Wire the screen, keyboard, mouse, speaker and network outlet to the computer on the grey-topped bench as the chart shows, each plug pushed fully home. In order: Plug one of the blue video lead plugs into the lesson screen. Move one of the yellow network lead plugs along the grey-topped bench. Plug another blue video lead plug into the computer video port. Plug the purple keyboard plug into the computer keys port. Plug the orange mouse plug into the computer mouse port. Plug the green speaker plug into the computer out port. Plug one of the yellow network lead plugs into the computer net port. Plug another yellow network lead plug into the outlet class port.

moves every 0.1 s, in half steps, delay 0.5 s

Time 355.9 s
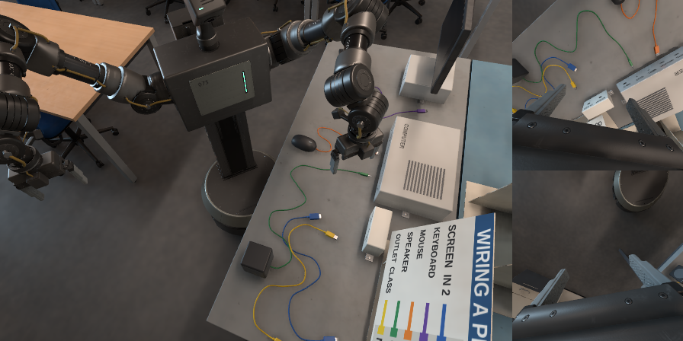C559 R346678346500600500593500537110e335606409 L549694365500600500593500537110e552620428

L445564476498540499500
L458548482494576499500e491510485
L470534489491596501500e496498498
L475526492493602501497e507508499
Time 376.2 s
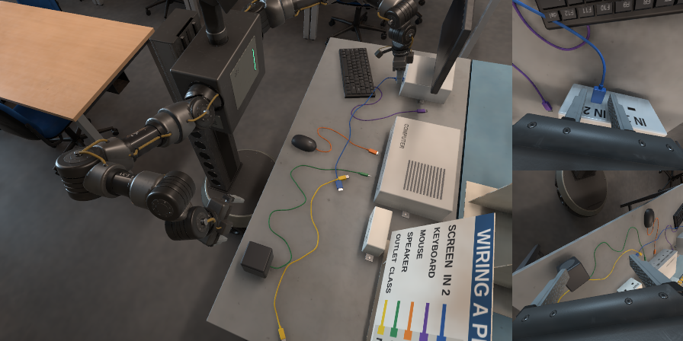C559 R464706333532584545543445572110e385650333 L630746501523597489537501593039e572666550

R566500604517466492500
R557492605511464494500e607554468
R547484603506464496500e611530475
R539478597501464498500e614506483
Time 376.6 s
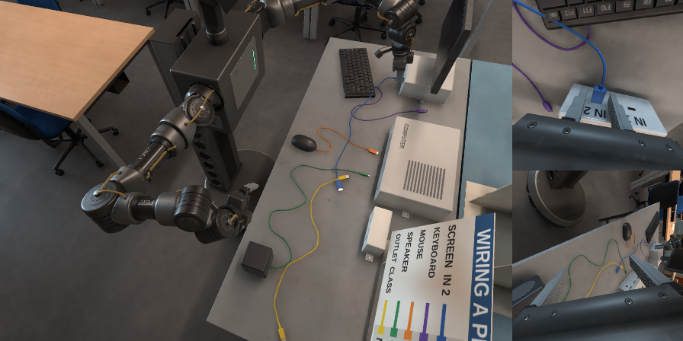C559 R477714351530570565528428564110e394672323 L630746501523597489537501593039e572666550

R528480592496464498500e613496490
R519480584492466499500e608482496
R512482575487468499500e601470504
R507484566485470500500e596460510
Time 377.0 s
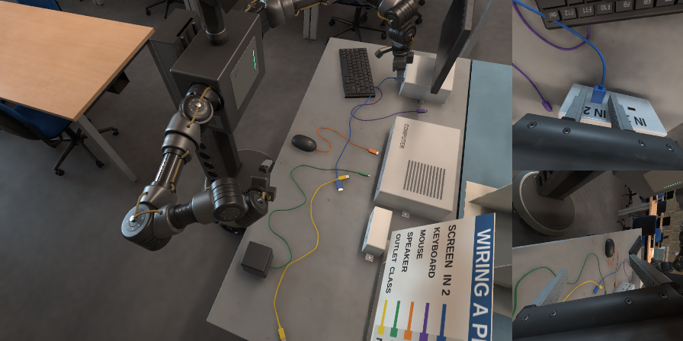C559 R489713372515563576508422562110e416683316 L630746501523597490537501593039e572666550

R501486555482474501500e585456515
R498486545482478501500e573450518
R495492537483480499500e562456518
R494494530485484500500e551460518
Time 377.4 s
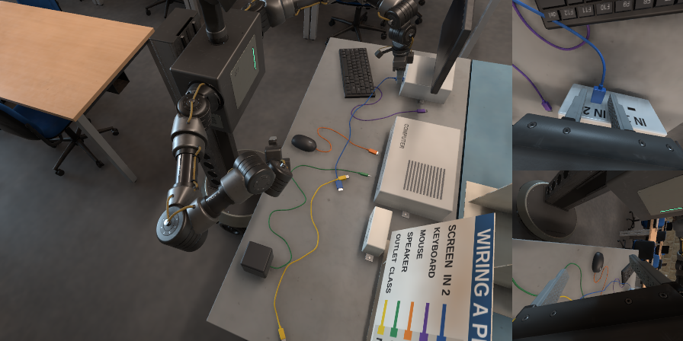C559 R494709389496567574492426566110e439680315 L630746501523597490537501593039e572665550

R495496522487488501500e539466515
R496498516489490500500e529470514
R496498509492492499500
R498498506496496500500
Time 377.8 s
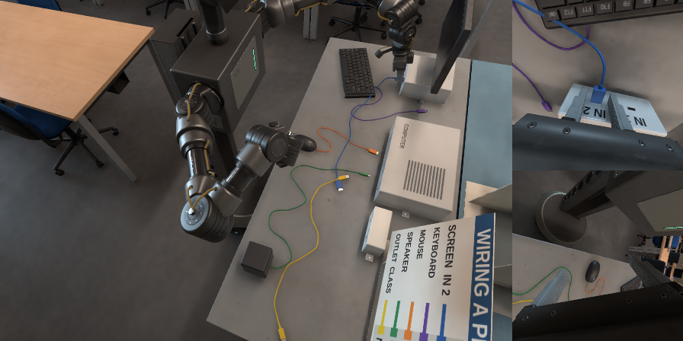C559 R494707399484576563481435573110e454671318 L630746501523597489537501593039e572666550

hold
hold
hold
R518510494497500497500e504490502 L491482505
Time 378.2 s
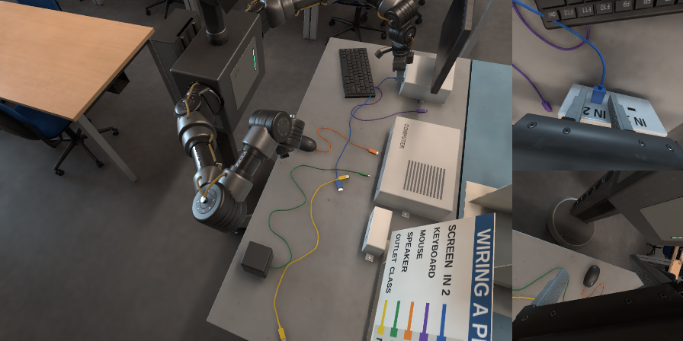C559 R493706403480581555475441577110e461665321 L630746501523597489537501593039e572666550

R538524488494502493500e508478508 L481462509502500501509
R563538479488504486500e516470513 L463438515
R579548473483504480476e525470517 L448426521500500500534e475444544
R584550471477506473500e532480518 L436426527500500500500e465430552
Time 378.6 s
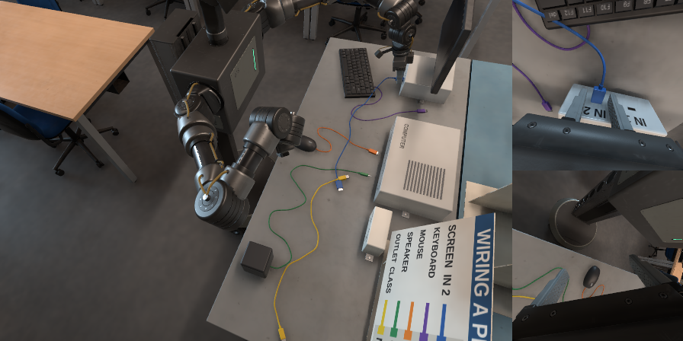C559 R493706403479581555475441577110e462664322 L630746501523597489537501593039e572666550

R582548472473508471460e532488516 L431436529502500501500e464436550
R579544473474510469460e528484516 L438452523e469458541
R577544472474512469460e523482517 L456468516
R577542472473512471464 L476486509
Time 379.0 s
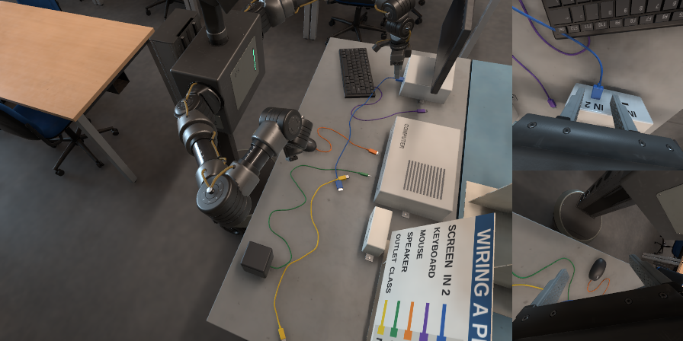C559 R504713399487586549472449581110e465659324 L623735504523597490538501593062e569659556

R579544473473512471472
R583550473475514472500 L500500500
R583554473477514473500
R577552478483512480500
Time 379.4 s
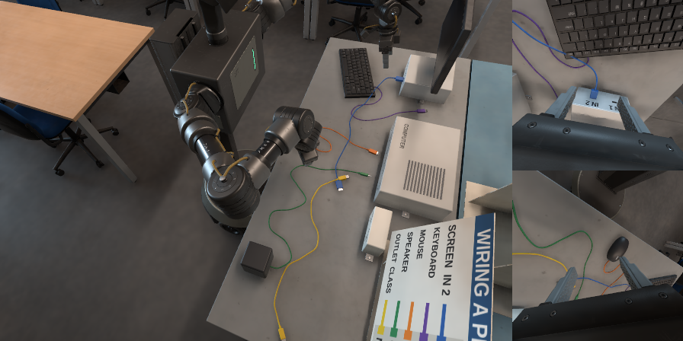C559 R520723393507594533469471591063e471656327 L612725509523597491538500593075e563649565

R564550484487508486500
R543540492
R524528499497502497500e518514510
R513520501e509510504
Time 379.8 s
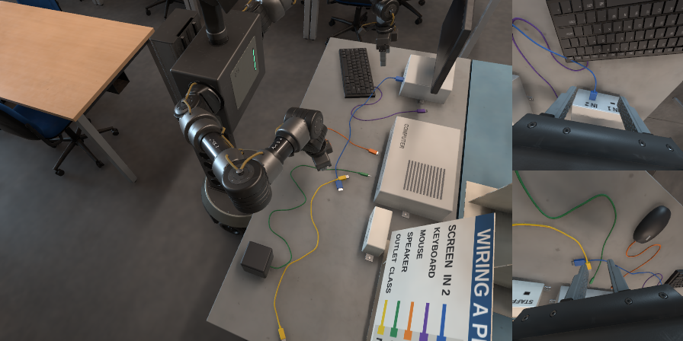C559 R537733388527595515474493596035e480659331 L611724509523597491538500593075e562649566

R507518503e507508503
R506512502
hold
hold
